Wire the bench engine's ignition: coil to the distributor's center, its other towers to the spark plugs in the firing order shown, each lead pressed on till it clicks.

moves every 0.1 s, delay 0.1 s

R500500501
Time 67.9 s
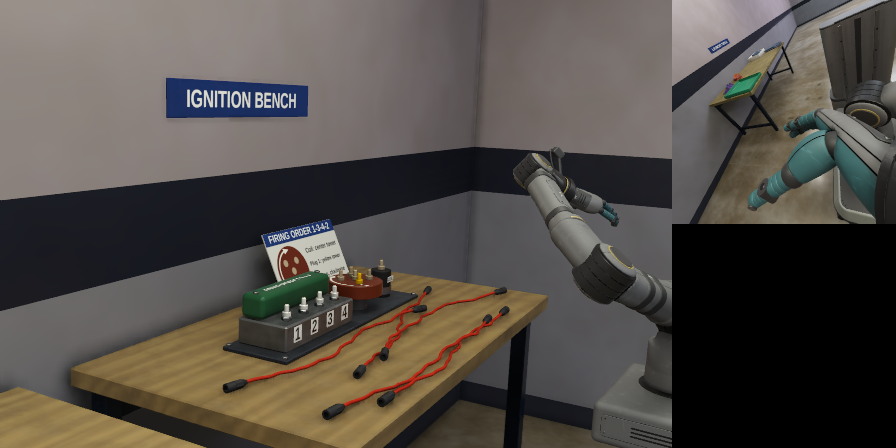C509 R645556670542541581580526446081t513490603i518589604m503590605e621572581

B503501501
B512505503
B525511505
B536516507
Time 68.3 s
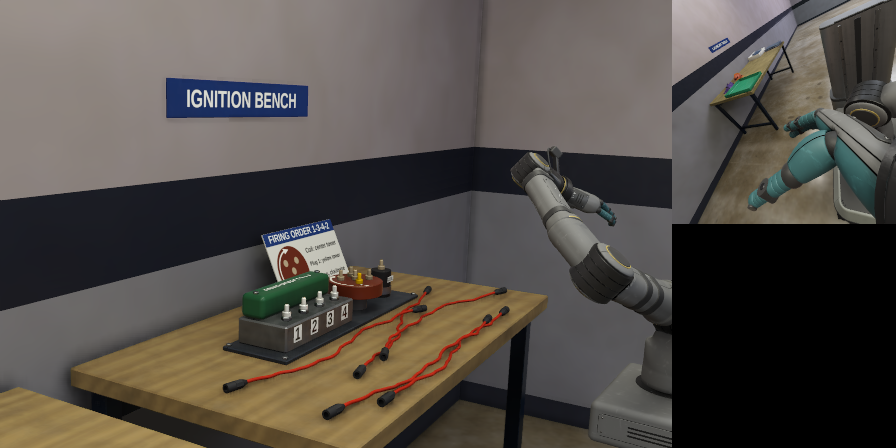C509 R642556670541541581580526446081t513490603i518589604m503590605e619572581

B545520510
B552523512
B557525512
B558525512
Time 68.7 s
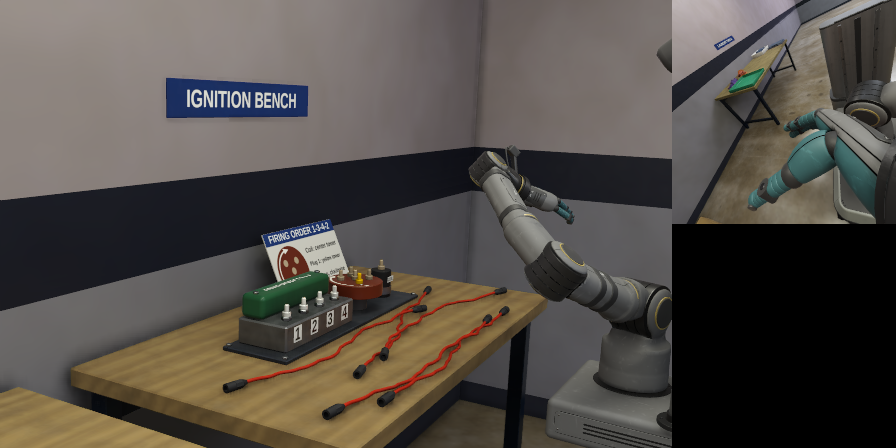C509 R617556673539541583582526449081t513490603i518589604m503590605e600572583

B556524512
B552523512
B546520510
B537516508
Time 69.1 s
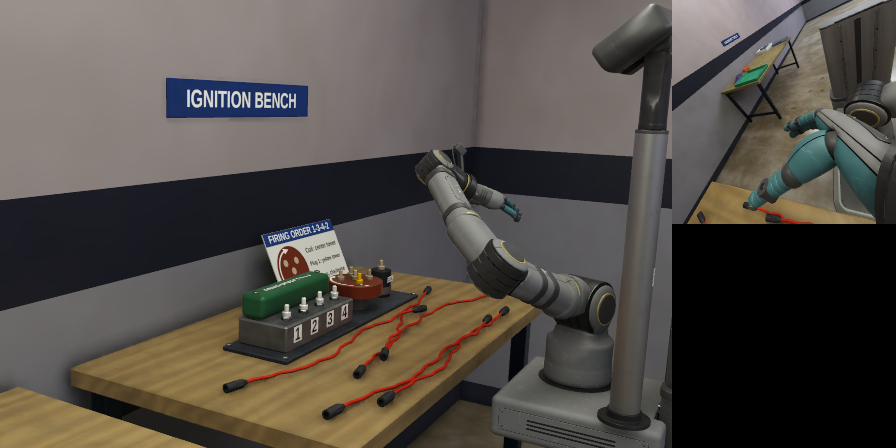C509 R589556675536541584584526452081t513490603i518589604m503590605e574572585

B526511505
B514506503
hold
hold
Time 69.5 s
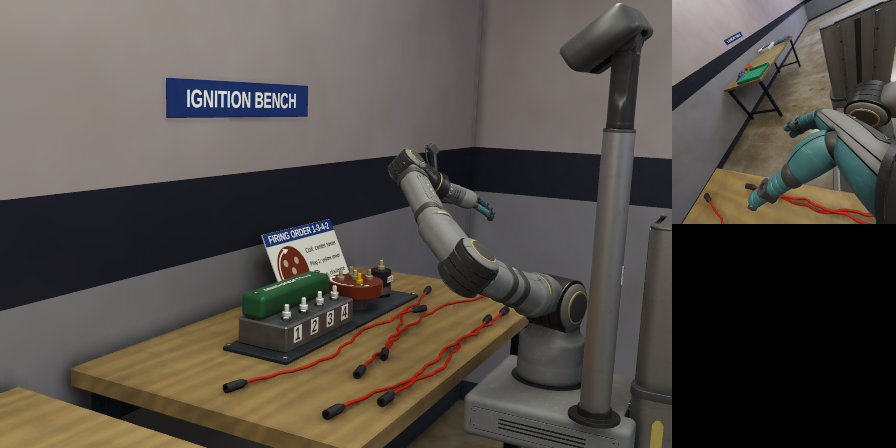C509 R577557676535541584584526453081t513490603i518589604m503590605e562572585

hold
hold
hold
hold
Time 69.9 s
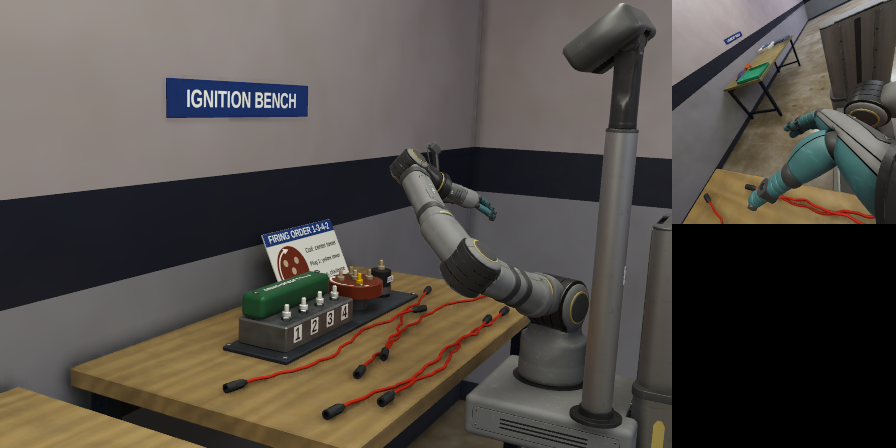C509 R578556676535541584584526453081t513490603i518589604m503590605e562572585

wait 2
R500503504498500499500
R499508508495499497500e500496503
R498514513492498495500e501492504
R496521517489497492500e502489506
R494528521485495490500e502486509
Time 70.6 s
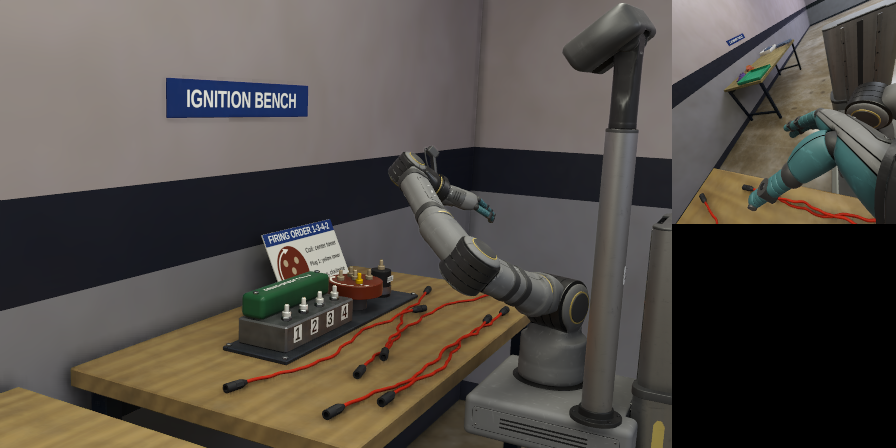C509 R578559678535544583585521453081t513490603i518589604m503590605e562571586

R491536523481493488500e503484511
R487543523478490487500e504481512
R482550521476487486500e505480513
R477556517474483486500e507477514
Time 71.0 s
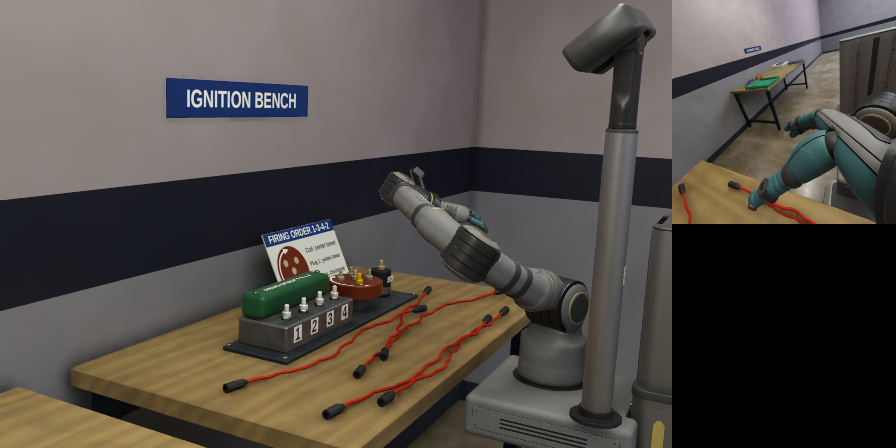C509 R574571685537555575590499457081t513490603i518589604m503590605e562566590

R471561511473479486500e510476515
R464564503472474487500e512474515
R455564493472470489500e515474515
R448561481472466491500e517473515
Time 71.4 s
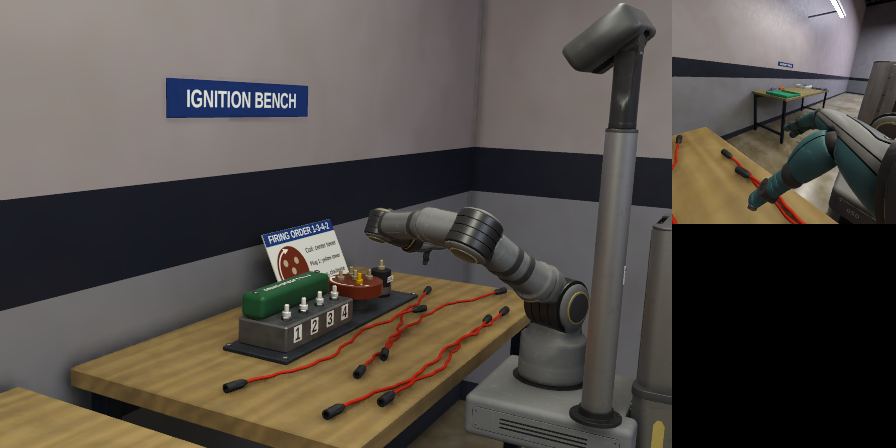C509 R565592689532570564594471484081t513490603i518589604m503590605e565558595

R442556468473463493500e520473515
R437549455475460496500e522473514
R434539443476458500500e524474514
R434527432478457503500e526475513
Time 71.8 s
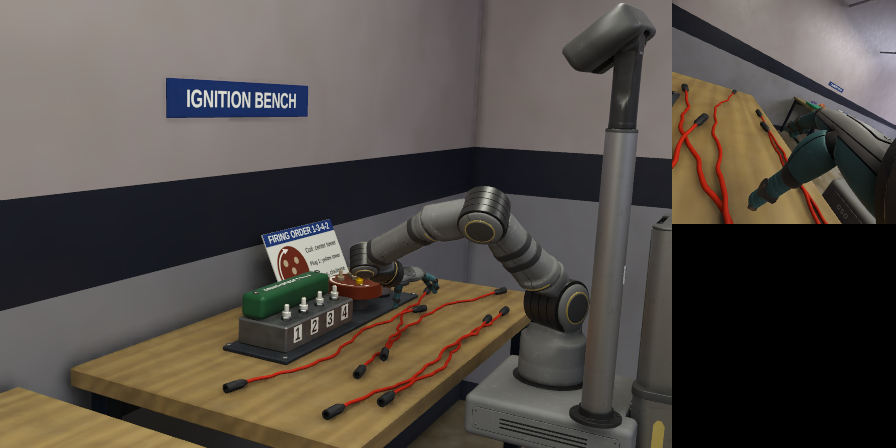C509 R545613678517585549586463535081t513490603i518589604m503590605e571549600

R436514424481456505500e528477512
R440502418485456506500e527480510
R445493415488456506500e524484508
R452486416492457505500e521487505
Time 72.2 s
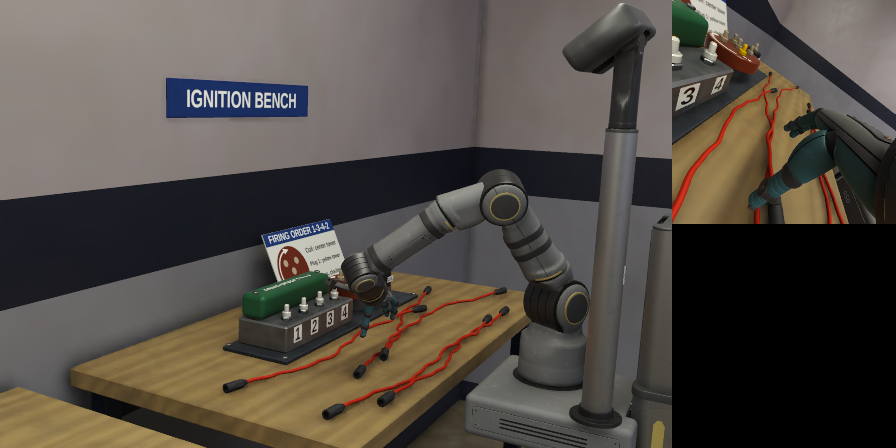C509 R522621651493595530555478580081t513490603i518589604m503590605e579541605

R460482419495459505500e518490503
R469480424497462505500e516492502
R477480431498467505500e514493502
R484481442499473505500e511494502
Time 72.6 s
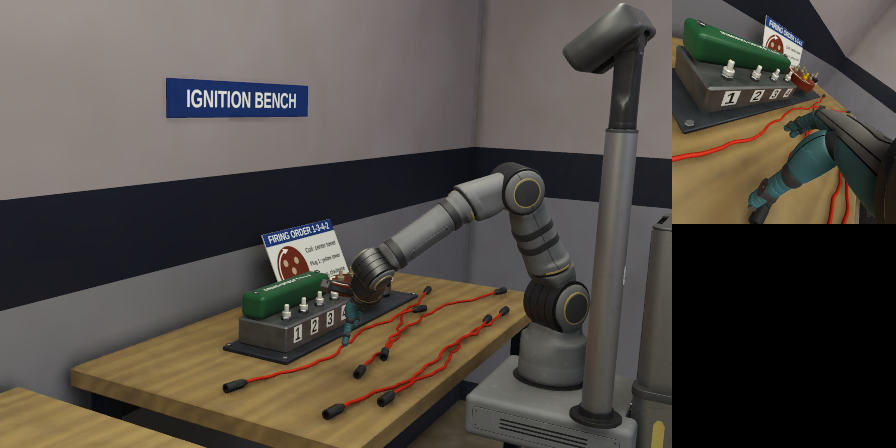C509 R508615621476596515510487599081t513490603i518589604m503590605e586537606

R489483454499479504500e509496501
R494487467499485503500e507497501
R497492481499491502500
R499497492500496501500
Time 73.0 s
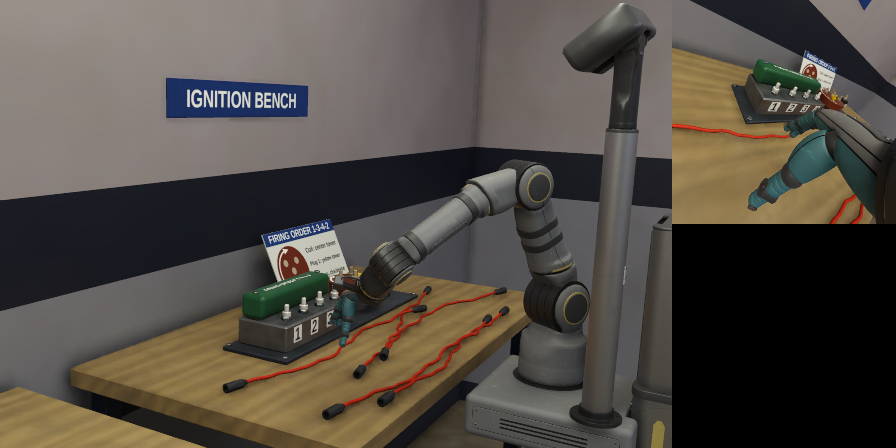C509 R504609602468595506483488598081t513490603i518589604m503590605e589536607

hold
hold
hold
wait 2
R500499502
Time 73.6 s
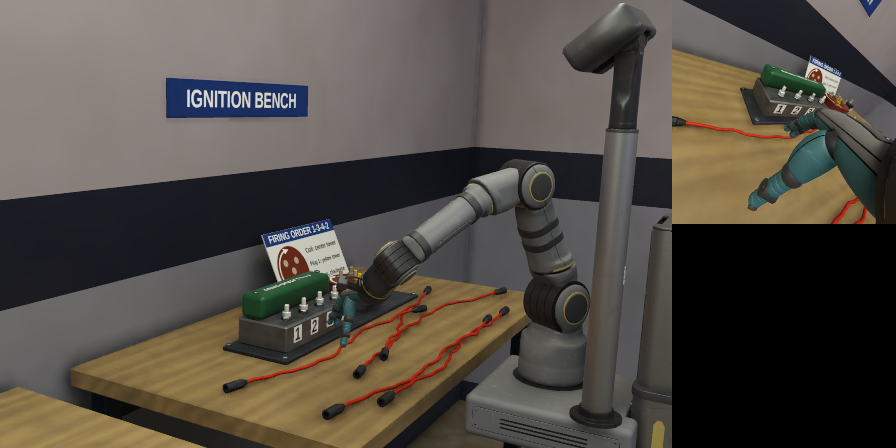C509 R503608600467594505479487597081t513490603i518589604m503590605e590536607

R500499503
hold
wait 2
R488498499500496500500t500501500i500499500m500499500
R475498497500492500500t500506501i500494501m500493500
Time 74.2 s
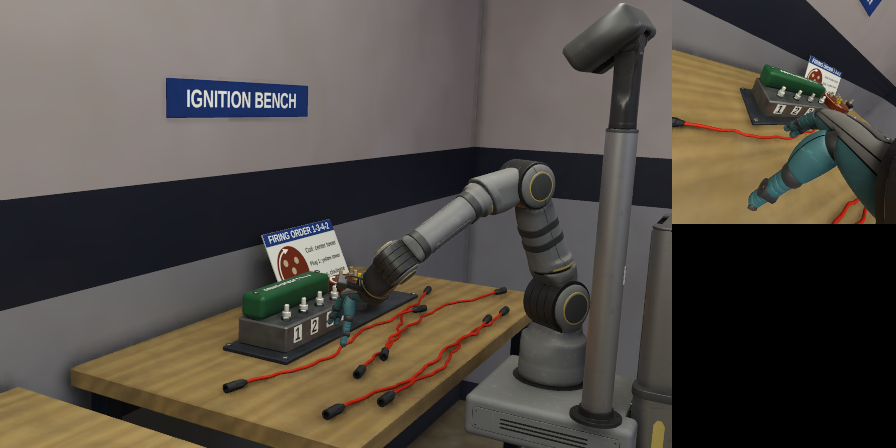C509 R503608600467594505479487597081t513490603i518589604m503590605e590536607

R459507495500486500500t500512501i500489501m500488500
R449519493499482500500t500515501i500486501m500488500
R442527494499479500500t500512500i500488500m500488500
R438527495500477500500t500511500i500489500m500488500
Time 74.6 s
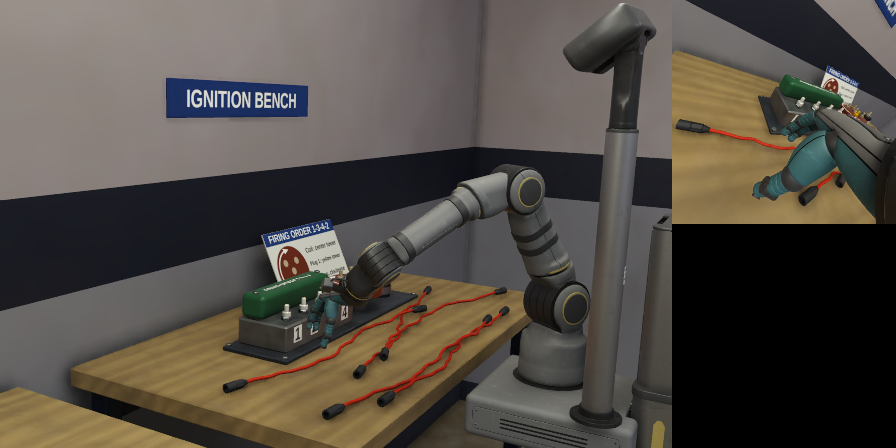C509 R491610598467595501466488593065t513501605i518577606m503579605e583539605

R436522497500477501500t500508500i500496500m500496500
R436517499500477501500t500502500m500499500
R444517500499479501500t500503500i500498500m500498500
R456518501499482501500t501515498i500489499m500493499
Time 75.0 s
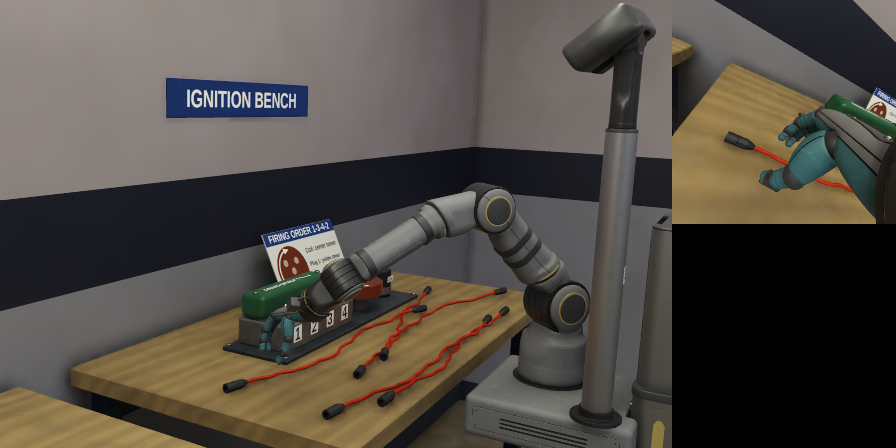C509 R470619595469595492442488581046t513511605i518569606m503570605e570549604

R474513501t500501500i500498500m500498500
R488507501m500499500
R497501501500498501500m500501500
hold
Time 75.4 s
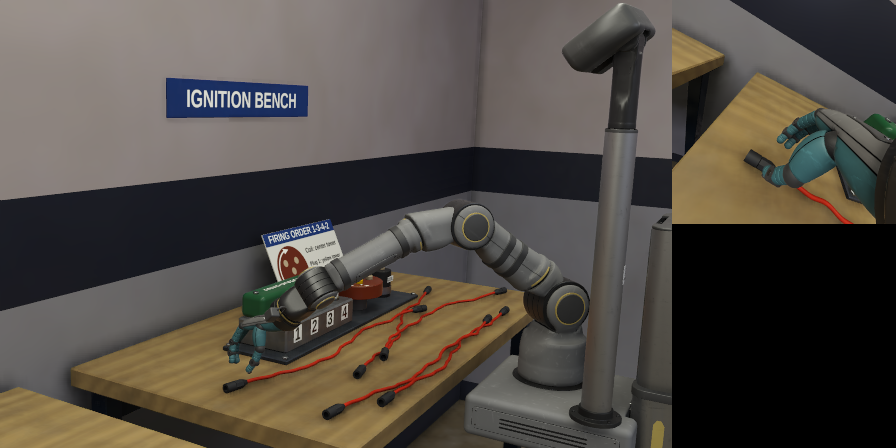C509 R458624594470595487430488571038t513515604i518565606m503566605e562556606

hold
R497516501500498500500t500504500i500496500m500498500
R494530502500496500500t500506500i500495500m500495501
R494531501t500506500i500494500
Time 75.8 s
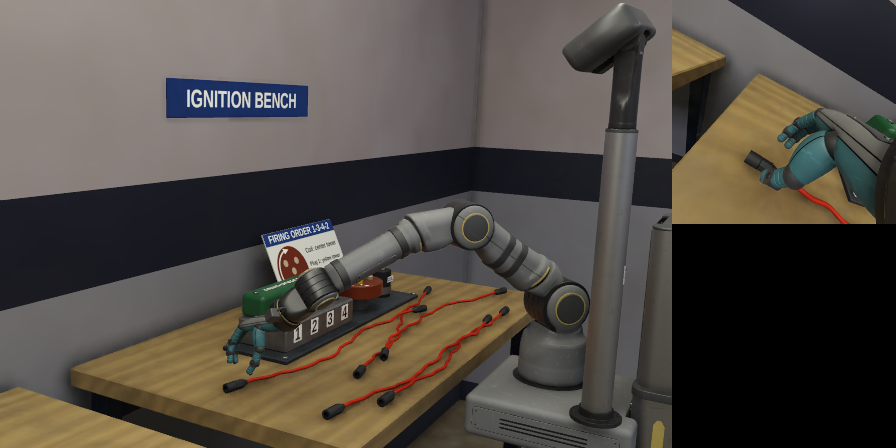C509 R458625594470594487430487570040t513513605i518565606m503566605e562556606

R496519501t500505500i500494500m500495500
R499508501t500505500i500494500m500494500
Rt500504500i500494500m500494500
Rt500505500i500493500m500494500
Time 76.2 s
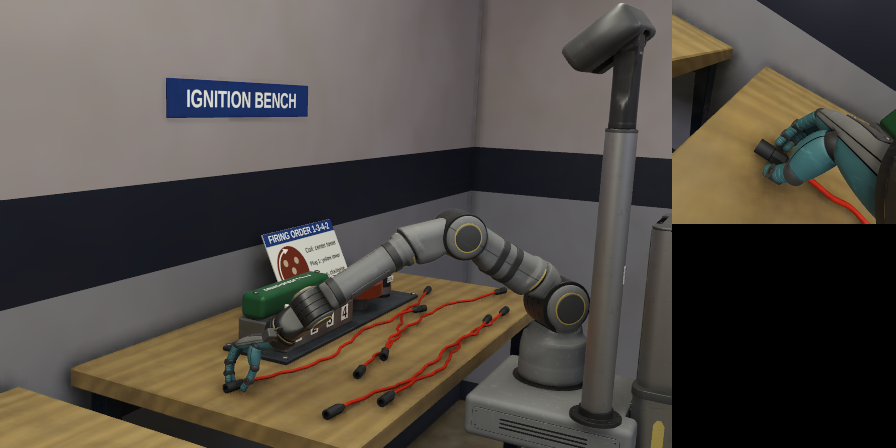C509 R456633594470594486428487568026t513520605i518558606m504560606e559560605

Rt500505500i500493500m500494500
Rt500505500i500493500m500494500
Ri500499499m500494499
Ri500496499m500498499
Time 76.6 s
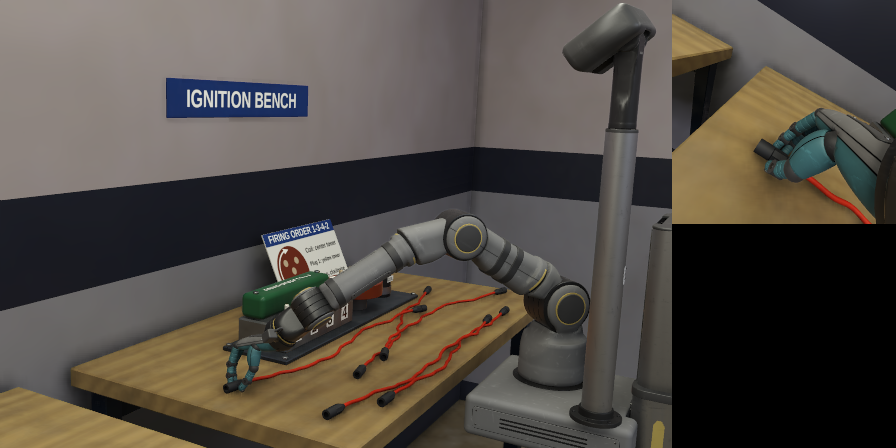C509 R456633594470594486427487568016t513524605i518552606m504553606e559560605

Rt500510497i499491497m500497498
Rt501518494i499486496m500495498
Rt502523492i499484494m500493497
hold
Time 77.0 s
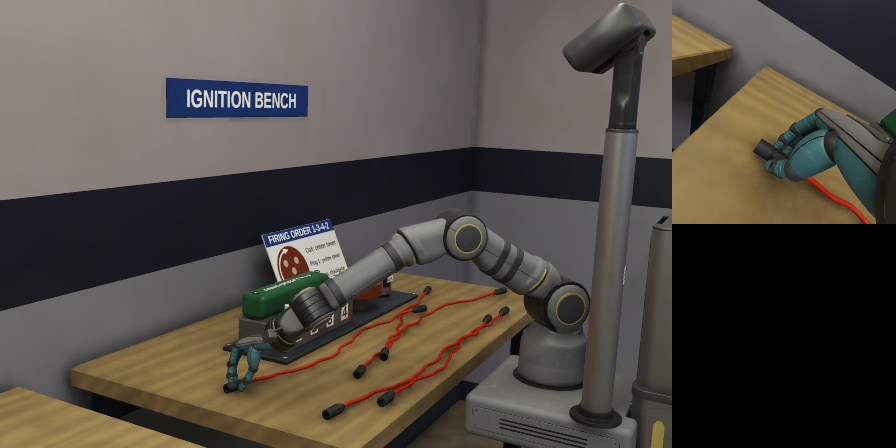C509 R456633594470594486428487568013t513525605i518550606m503551605e559560605

R501498501500499500500t502521492
R503488506500496499500
R507476513502493498500
R512470522504488496500
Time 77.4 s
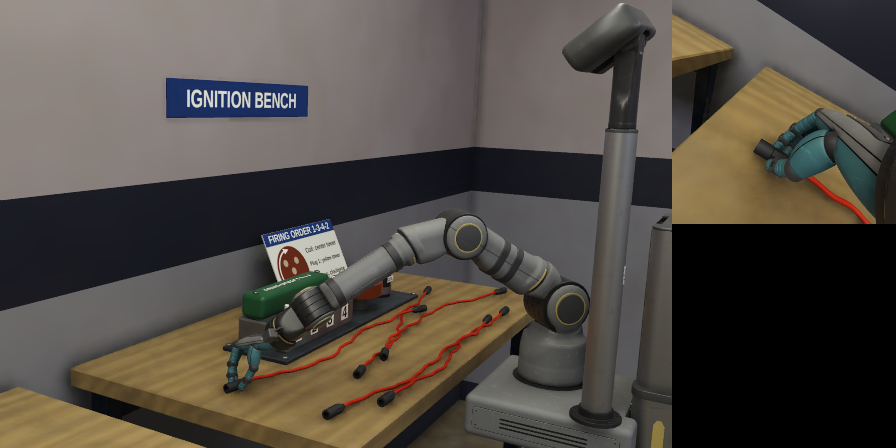C509 R456633595471595485426488567013t513526605i518550606m503551606e560560605

R516470528506484495500
R518473533508481494500
R519476535509480494500
R520478536511481494500
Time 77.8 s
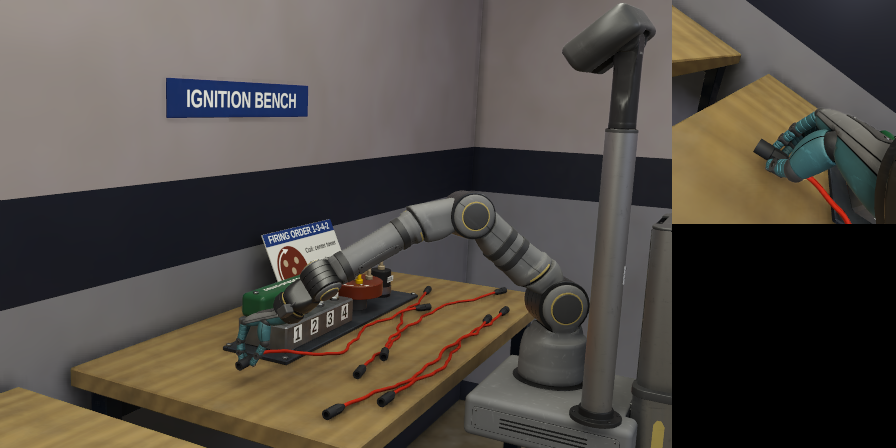C509 R461623603478597487416488552013t513526605i518550606m503551606e565551614

R521479537511481494500
R522481537512481494500
R522482538513482495500
R522483538514482496500
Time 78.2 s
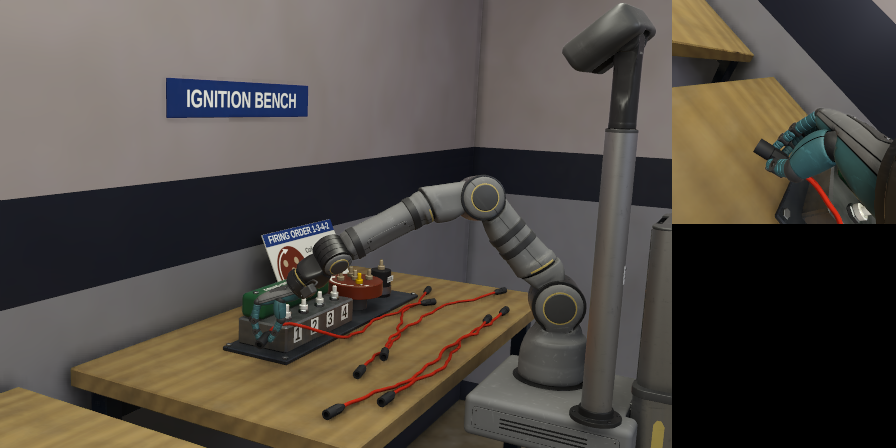C509 R468616617486599497405488530013t513526605i518550606m503551606e572544624

R522484538515483496500
R522484538515483497500
R522485537516484497500
R522486537516484498500
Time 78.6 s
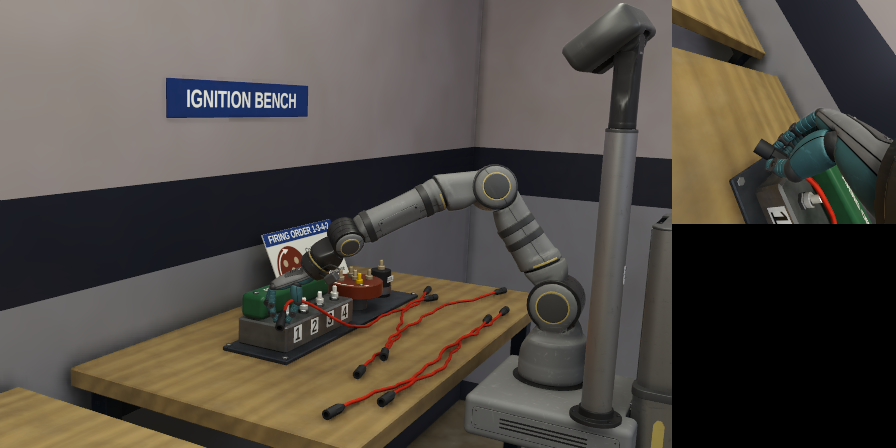C509 R475610630489599512401488507013t513526605i518550606m503551606e580540631

R522487537517485499500
R522487538518485500500
R522488538518486500500
R522489538519487501500
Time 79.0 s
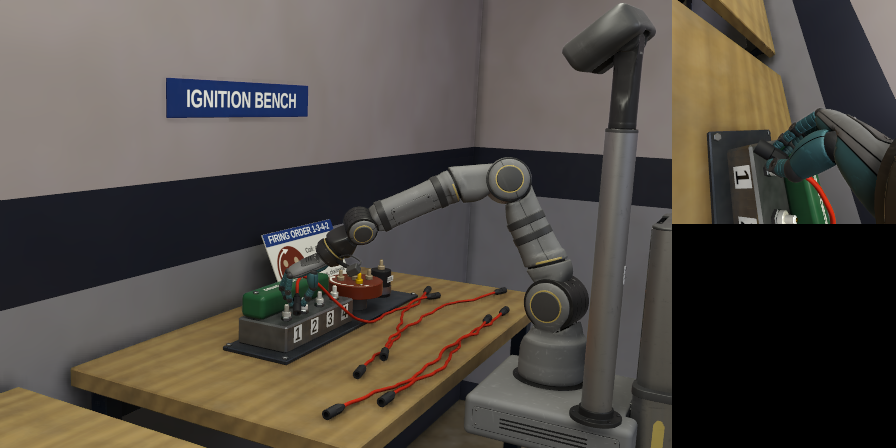C509 R482605644486595529402489486013t513526605i518550606m503551606e588537634

R522490537519488502500
R522490537519488503500
R521491537519488503500
R521492538519489504500
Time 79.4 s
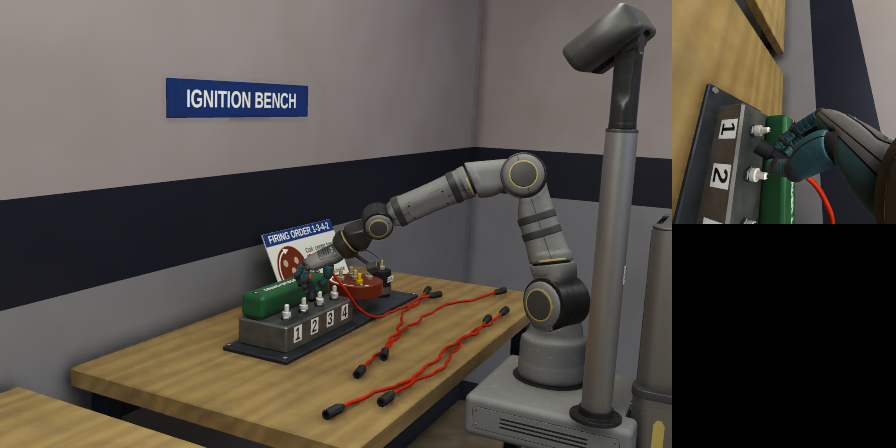C509 R489601658477585547405492469013t513526605i518550606m503551606e596534634

R520493538519490505500
R520493538520490506500
R519494538520491507500
R519496538520491507500
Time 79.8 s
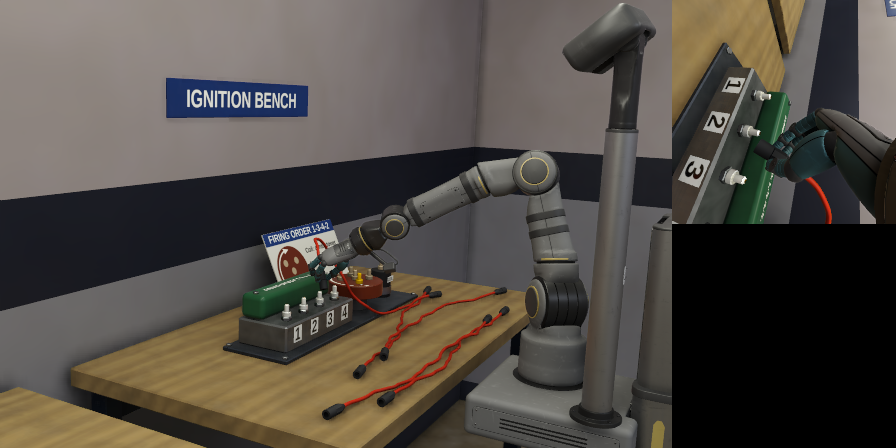C509 R495598671464570562411495455013t513526605i518550606m503551606e603533637

R518498538519492508500e513503512
R516501538519492509500
R513504537519492509500
R508510535517493508500
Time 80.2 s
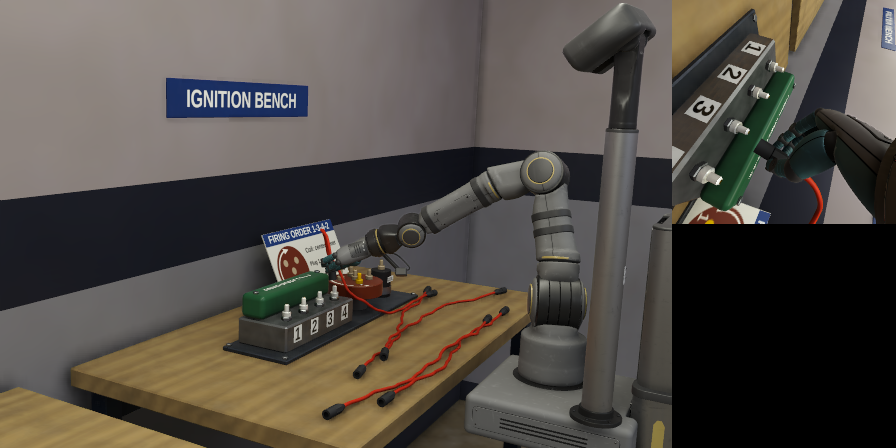C509 R500596685451550571417497445013t513526605i518550606m503551606e609534642

R503514531514495507500
R500512521509497505500
R499507511t501520493i499484493
hold
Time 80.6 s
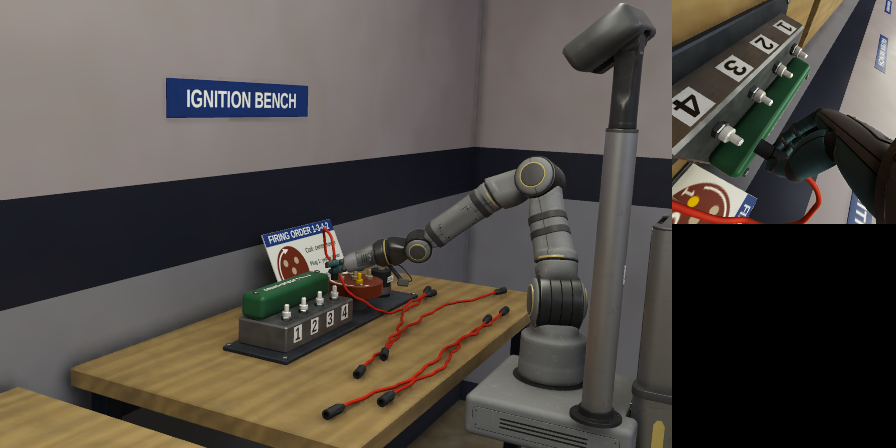C509 R502600696442532575421500439013t513526605i518550606m503551606e608538651

hold
hold
hold
hold
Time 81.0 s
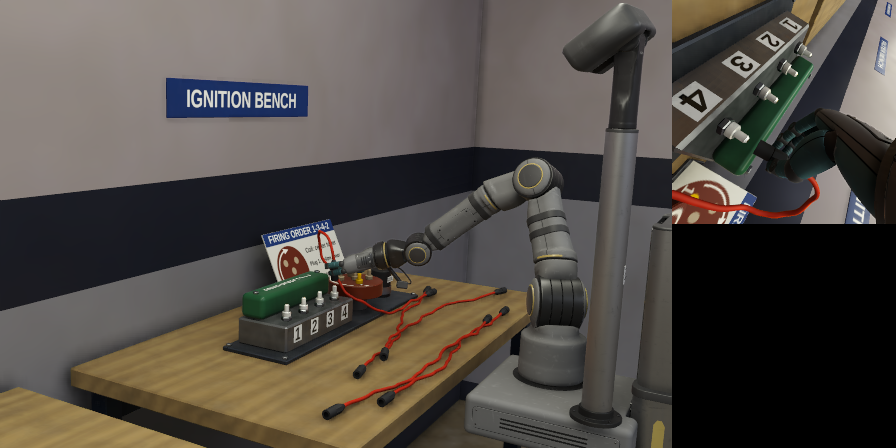C509 R501600697442531575421500439013t512525605i519549606m503551606e608539652

R500499499
hold
Rt503521492
hold
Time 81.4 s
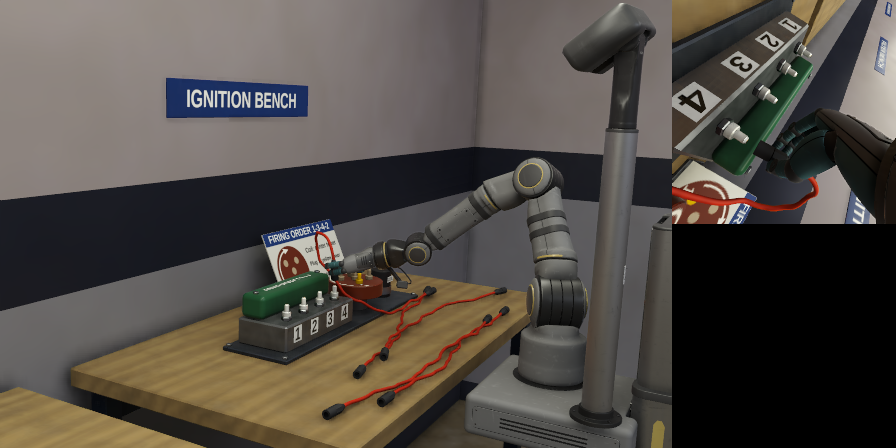C509 R501600697442531575421500439013t512525605i519549606m503551606e608539651

hold
hold
hold
hold
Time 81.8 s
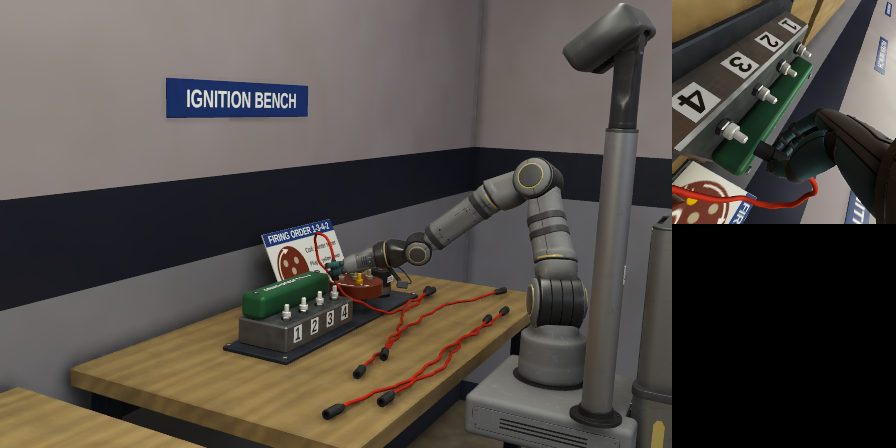C509 R501600697442531575421500439013t512525605i519549605m503551606e608539651

Rt504522492i498486494
hold
hold
hold
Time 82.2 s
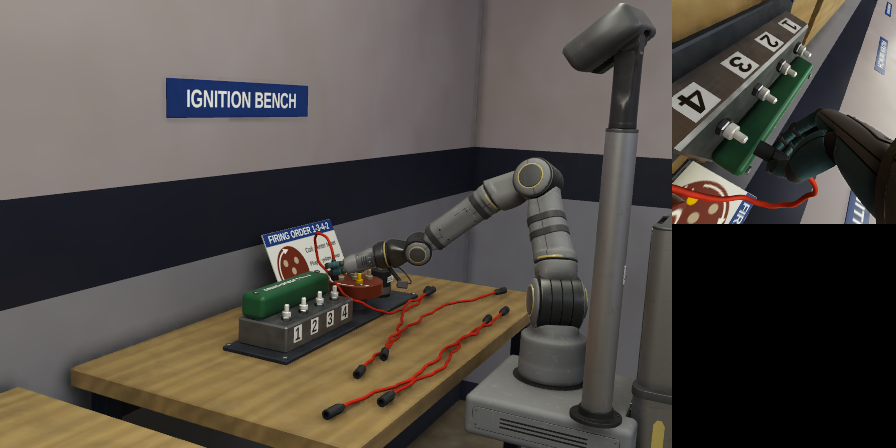C509 R501600697442531575421500439013t512525605i518549605m503551606e608539651

hold
R499504501
R499508502
R499509502
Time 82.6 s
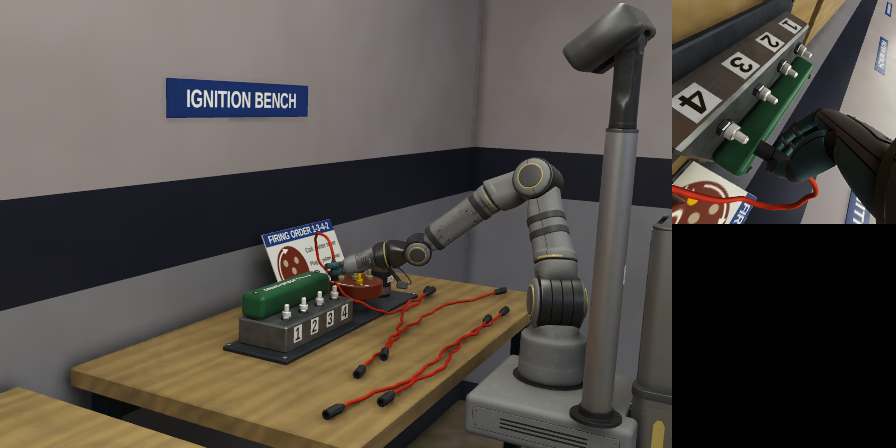C509 R501601697442531575421500439013t512525605i518549605m503551606e608539652

R500508501
R500508501t505522492
R500509500
R500507500
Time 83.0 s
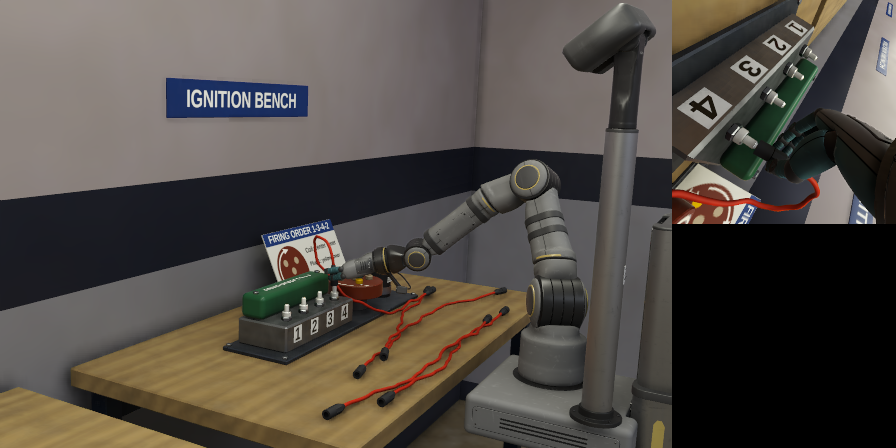C509 R501604697442531575421500439013t513525605i518549605m503551605e607540653

R500504500
hold
hold
hold
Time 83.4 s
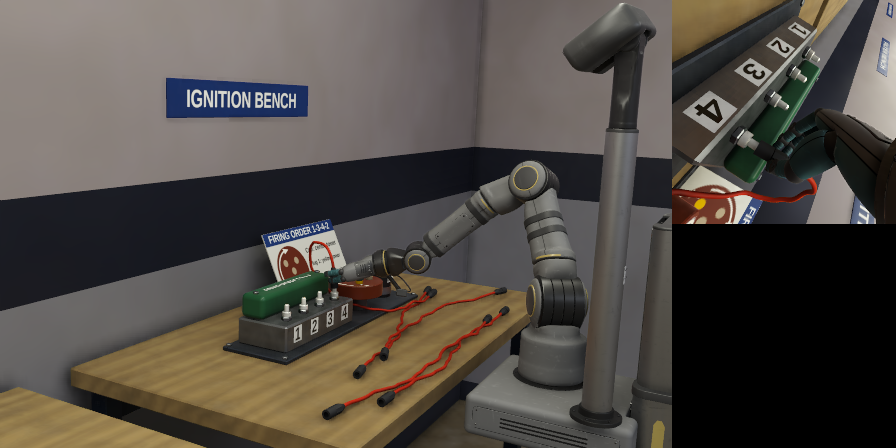C509 R501605697442531575421500439013t512525605i518549605m503551605e606541654

hold
hold
hold
hold
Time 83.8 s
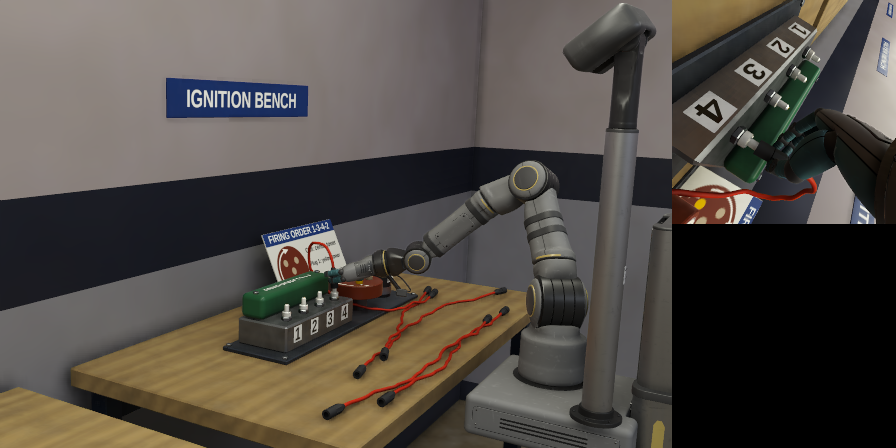C509 R501605697442531575421500439013t512525605i518549605m503551605e606541654

hold
R501504502
R502508502t507531486i498480491m501490495
R502511503t507534483i498477489m501488494
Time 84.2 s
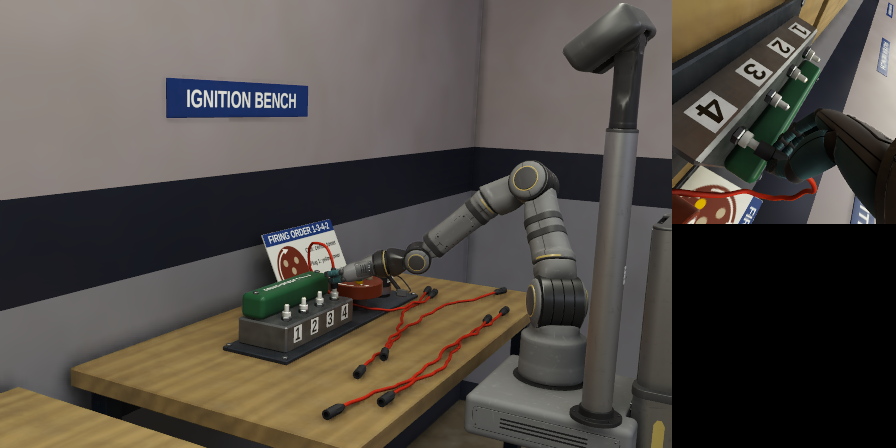C509 R501605697441531575421500439013t512525605i518549605m503551605e606541654

R502514503t507534483
R502516503i497477488
R501518503
R501517503t506533484
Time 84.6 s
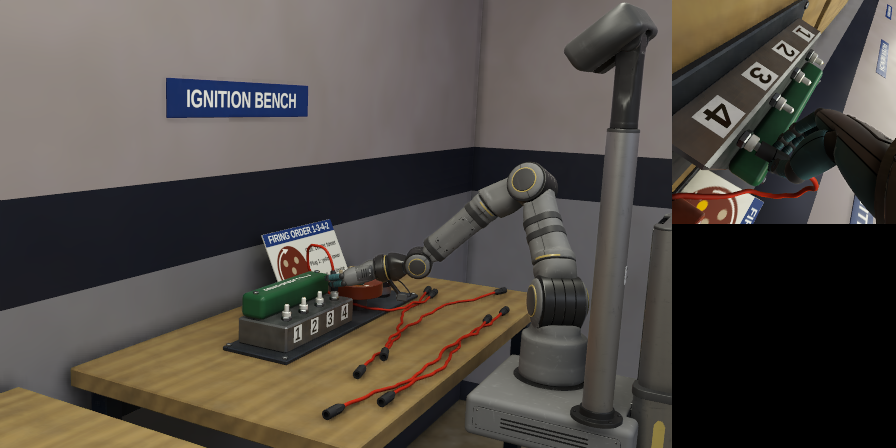C509 R502608697441529575421499438012t510526604i518549606m503551606e606542656

R501515504
hold
hold
R501516506
R502519507
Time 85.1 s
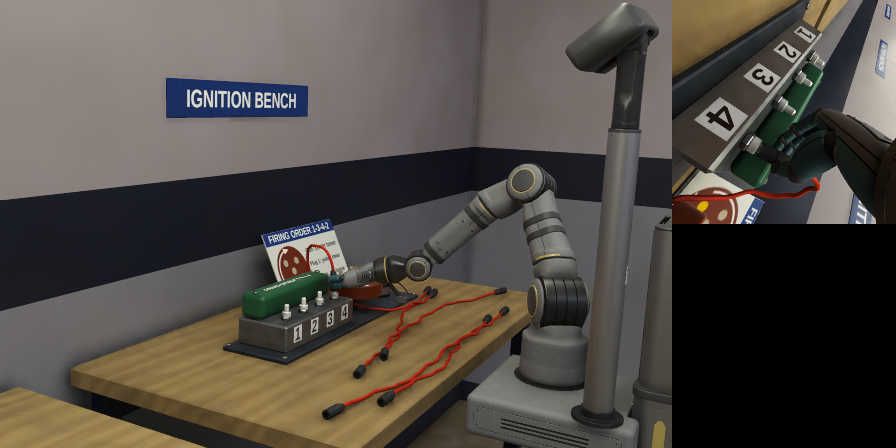C509 R502608697441528575421499438011t507526604i518549605m503551605e605543657

hold
hold
R498502503500500500500
hold
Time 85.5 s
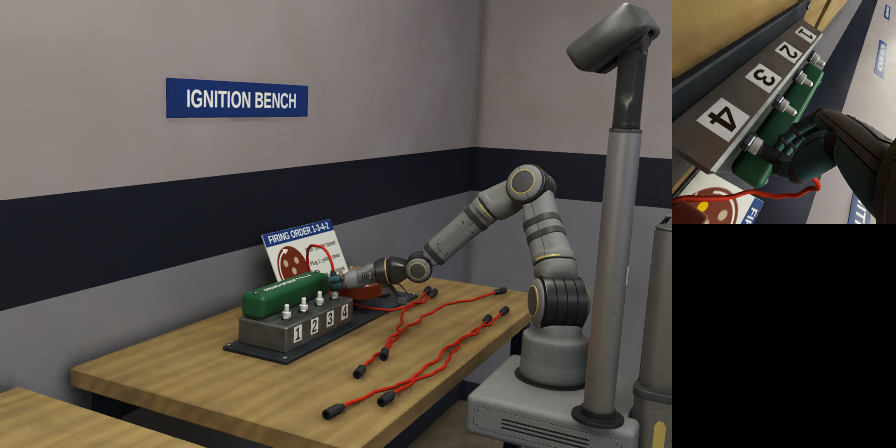C509 R502609697440528575421498438011t505527603i518549605m503552605e605543658

hold
hold
hold
R500501503499501497500
R501498503498501495500
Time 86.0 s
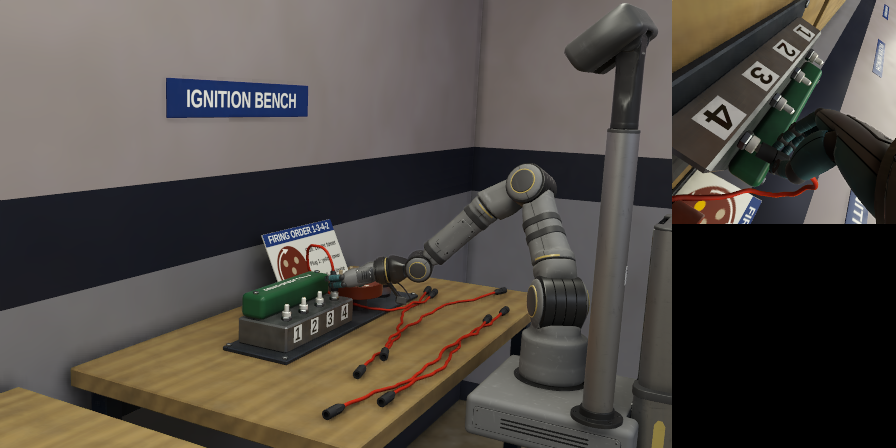C509 R501608697440527575421498438011t508526604i518548605m504551605e605543657

R501497502
hold
hold
hold
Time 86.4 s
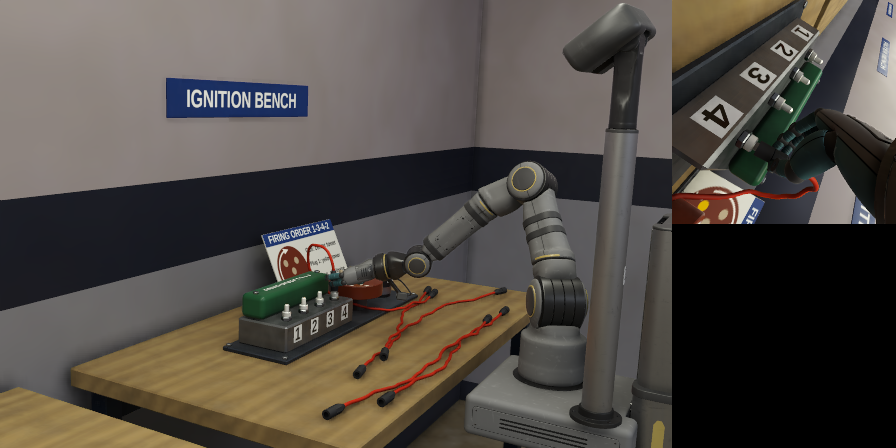C509 R502607697442531575421500439011t511526604i518548605m504551605e606541655

R501500502497500503500
R502500502494500507500
Rt504533484
R501500502497500503500
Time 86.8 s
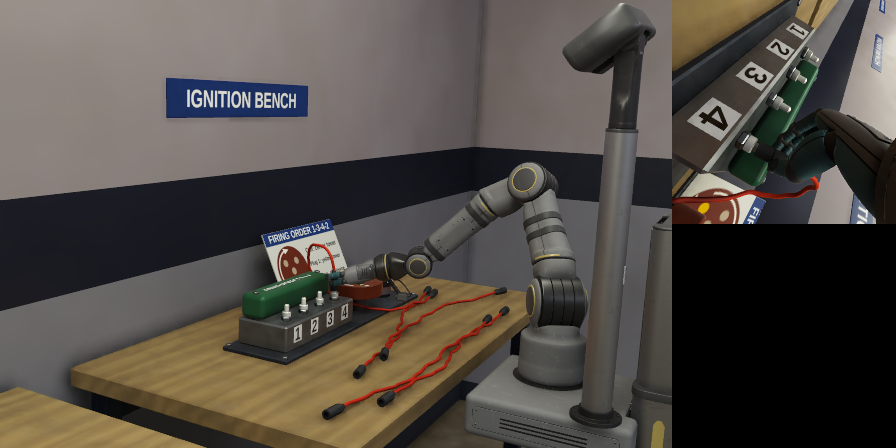C509 R502607697440531574421493439011t511526604i519548605m504551605e606542656

R501500501499500501500
hold
hold
R501503502
R501505503
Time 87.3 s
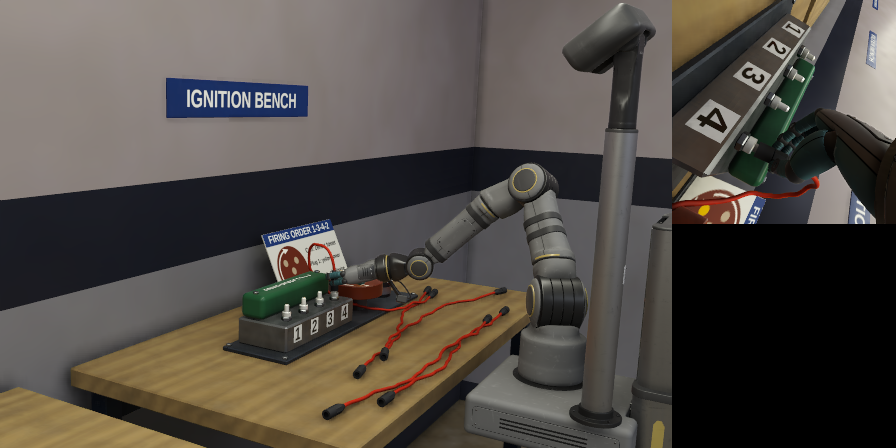C509 R502607697439532573421491439011t510526604i519548605m504551605e607542657

R501509504
R501512504
R501514504
R502516505
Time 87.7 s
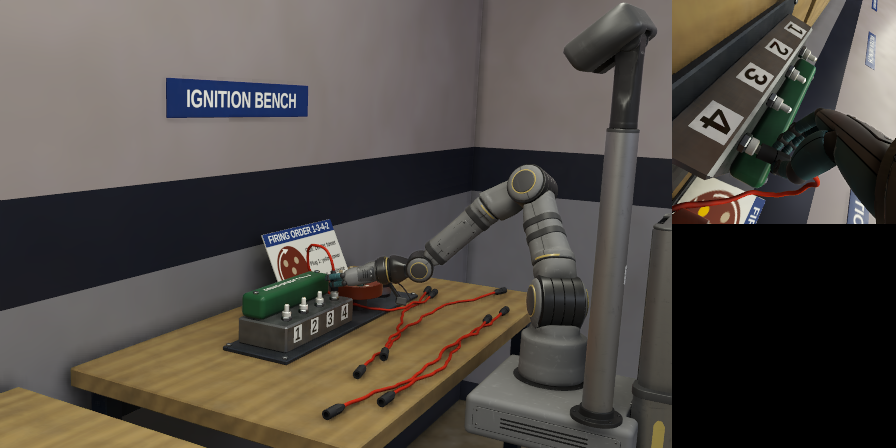C509 R502608697439530573422490438011t507527604i518548605m504552606e606543658

hold
hold
hold
R503513506
R504513506
